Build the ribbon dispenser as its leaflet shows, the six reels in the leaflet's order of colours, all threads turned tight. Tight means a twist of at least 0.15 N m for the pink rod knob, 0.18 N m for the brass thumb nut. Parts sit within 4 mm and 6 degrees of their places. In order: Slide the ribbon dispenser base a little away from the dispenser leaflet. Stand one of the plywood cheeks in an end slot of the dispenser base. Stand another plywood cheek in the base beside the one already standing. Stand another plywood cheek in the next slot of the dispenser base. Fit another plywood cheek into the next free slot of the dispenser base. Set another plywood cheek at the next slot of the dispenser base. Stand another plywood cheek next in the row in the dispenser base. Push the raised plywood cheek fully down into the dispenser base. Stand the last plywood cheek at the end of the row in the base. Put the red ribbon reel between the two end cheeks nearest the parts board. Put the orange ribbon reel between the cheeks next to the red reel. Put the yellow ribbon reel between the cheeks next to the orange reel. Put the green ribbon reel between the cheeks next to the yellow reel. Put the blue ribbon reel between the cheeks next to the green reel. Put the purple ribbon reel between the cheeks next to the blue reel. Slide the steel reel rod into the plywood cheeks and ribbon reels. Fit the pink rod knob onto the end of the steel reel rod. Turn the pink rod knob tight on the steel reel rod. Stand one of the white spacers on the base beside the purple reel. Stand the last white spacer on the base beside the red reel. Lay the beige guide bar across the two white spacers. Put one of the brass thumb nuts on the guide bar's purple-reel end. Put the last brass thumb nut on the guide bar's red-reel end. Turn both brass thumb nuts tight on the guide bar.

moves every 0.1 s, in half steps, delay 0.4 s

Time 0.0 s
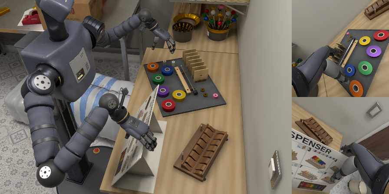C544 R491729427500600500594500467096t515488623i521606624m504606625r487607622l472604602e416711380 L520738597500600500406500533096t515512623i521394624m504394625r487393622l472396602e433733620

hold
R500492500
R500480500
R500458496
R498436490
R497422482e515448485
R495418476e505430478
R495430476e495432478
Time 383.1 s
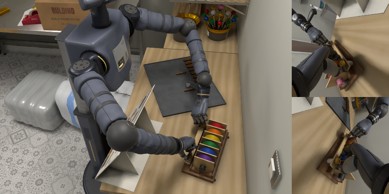C544 R543771436542590486533500594010t514528624i515562625m507544564r490541557l479540552e481666383 L564771481534590472564500577008t516469624i516436625m507455563r490459556l478458551e551696583

R497500498498466499500t501498500 L497500501500474500500t500503500
R497500493498460499500t501499499e450562485 L495498497500466500500t500502500
R498500492499456502500 L496500495500458500500t500503500m500500503r500500502l501500502e474552514
R501498496500454500500i500502500m500500504r500500502l501500502 L498500496500448500500m500500506l501501504
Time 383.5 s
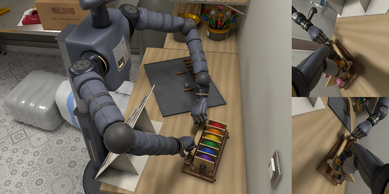C544 R543771437543590489526500597015t513524625i515564625m507544565r490541558l478539553e479667382 L564771482535590474559500581012t515471624i515433625m507457564r490460558l478459552e552695584

R501500498500454500500t501500500m500500506l501500503 L501502498500436500500i500500501m499500506r500499505l500501503
R501500498500458500500t501507500i500497500m500500509r500499508l501500507 L503498495501430498500t499496501i500504501m499500507r500500507l501501506
R501500498500464500500t501510500i500497500 L502498494501434498500t499496501i500508501
R499500497500474500500t501503500l500500504 L502498494499448497500i500505500
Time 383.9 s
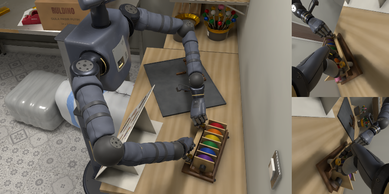C544 R542771436544590501496500600018t514523624i515567625m507544565r490541558l478539553e470679379 L563771481540590484536500593016t516474624i515431625m507457566r490460559l478459553e550699585

Rt500498500i500497500 Lt500495500i500500499l500500501
R501500506499502502500 L502500504500502500500t501495499i501506498l500500499
R501500506499520502500i500497500e493492495 L500500507500532500500t501487496i502514496m500500497r500500497l500500498
R499500504500534500500t500503500i500499500 L500500507500556500500t502481493i503523492l500500497
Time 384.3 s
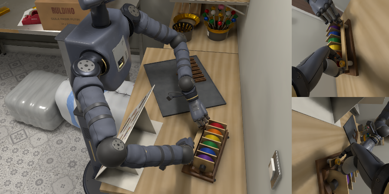C544 R542770435543589514468501595013t515526625i515566625m507543574r490540565l479539559e472684380 L563771481543590505490500599012t515472625i515433626m506457573r490460566l479461559e540716583

R498500503501544498500t501511498i501494498m500500498r500500499l500500498 L498500506500568500500t501481493i504525491m500500497r500500497l501500497
R498500503501550498500t501518496i502487496m500500497r500500497l501500497e491472492 L498500506500568500500i504525491m500500497r500500497
R499498504500552500500t501511498i501492498m500500497 L498500506499560502500m500500497r500500497l501499498
R500498507500552500500t502511497i501491497m500500497r500500497l501501497 L500498507499548502500t502480493m500500497r500500497l500500498
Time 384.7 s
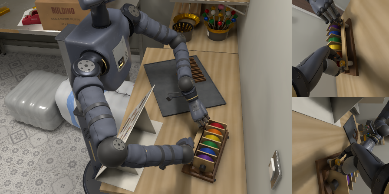C544 R543771436543590511474501597015t515523624i516563625m507543574r490540566l478539560e472683380 L564771481544590501498500600008t516468624i515434625m506457573r490460565l479461558e540717583

R500498507500544500500t502511497i501489496m500500497r500500497 L501498506500534500500i504522492m500500497r500500497l500500498
R501496506503532499500t502514496i502488496m500500497l501500498 L502498504500522500500m500500497l500500498
R499496502501524498500t502512497i502490497l500500499e531464514 L499498504500516500500t501484495i503517494
R497498501t500504499i500497499m500500501r500500501 Lt500495499i501506499m500500501r500500501l500500501
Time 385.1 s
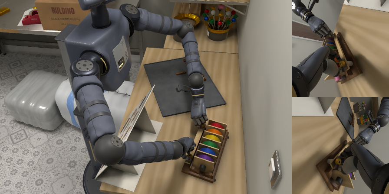C544 R543771436544590495510501599011t514527624i516562625m507544572r490540563l479539557e471678379 L564771481540590481542500591008t515469624i515436625m506457569r490460561l479460555e549700585

R497498501497502501500t500499500i500501500m500500502l500500501 Lt500501500i500499500m500500502
R497498501499486502500t500497500i500502500 L497498501502492501500t500503500i500499500
R500498500500474500500t500496500i500503500 L498500499501482503500t500504500i500498500
R499500494500462500500e450558481 L497500498500472500500t500505500i500497499
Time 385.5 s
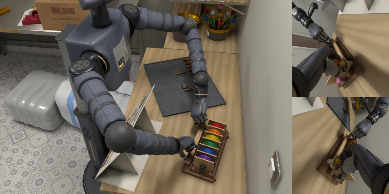C544 R543771436543589486532499595010t515527624i516562625m507544568r490540561l479540555e480666382 L564771481537590475556500583008t515469624i515435625m506456566r491460559l479460553e552693583

R498500492500452500500t500498500 L495500497500462500500
R499500494500448500500t500499500i500503500m500500501r500500501l500500501 L496500495500450500500m500500501r500500501l500500501
R501500496500448500500t500501500m500500502r500500502l500500502 L501500496500438500500t500502500m500500502r500500502l500500502
R501500498500450500500t500506500i499497500m499500504r500500504l500499504 L503498495499432497500t500495500i500507500m500500506r499500506l500501505
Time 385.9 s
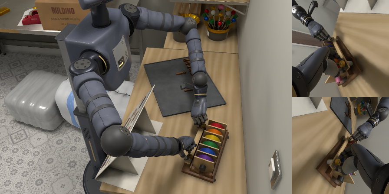C544 R542771437544589491520500598016t515524624i516565625m507544570r490540562l479540556e477669381 L564771482538590479549500587013t515472624i515432626m506456568r491460560l479460555e552693583

R501500498500456500500i499498500e524510511 L503498495499430497500t500496500i500509500
R499500497500470500500t500502500i499497500 L501498496498446499500t500496500
R500500500499486502500t500499500i500497500 Lt500497500i500497500
R499500504499506502500 L501500503501508498500t500497500
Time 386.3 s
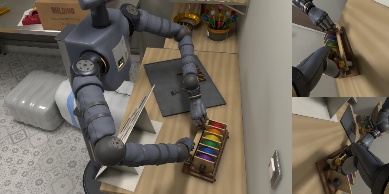C544 R542770436544589508482500598018t515523624i516568625m507544572r490540563l478540557e471680379 L563771481543590495513500599017t515475624i515430625m506457569r491460562l478460556e546706585

R501500506500524500500i500496500 L500500507501538498500t500501500i500502500
R499500504500536500500t500505499i500498499m500500499l500500499 L500500507500560500500t500493498i501512498m500500499r500499499l501499499e538436526
R498500503500546500500t501513498i501492498m500500497r500501498l501501498 L499500504500568500500t501485495i503521494m500500497r500500497l501500497
R498498503500552500500t502521495i503485495r500500497l501500497e493472493 L499500504501566503500t502480493i504526491
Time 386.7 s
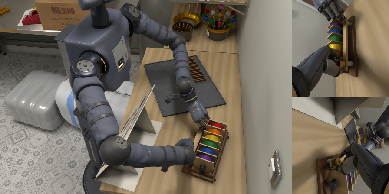C544 R542771435542590515465500594014t515525624i515564625m506544574r490540566l478539560e474682381 L563771481543590507483500599011t515471624i515433625m506457574r490460566l478461560e539718581

R498498506500552500500t503524493i503481493m500500497r500500497l501501497 L500500507499558502500m500500497r500500497l501500497
R499498509501550498500i503480492m500500497r500500497 L502498508499546502500t503479493m500500497r500500497l501499497e533428487
R497498508501544498500t504523493i504479492m500500497r500500497l501500498 L501498506500534500500i504522493m500500497e516466487
R498498506500536500500i504480492m500500497r500500497l500500498 L502498504500524500500i504522492m500500497r500500497l500500498
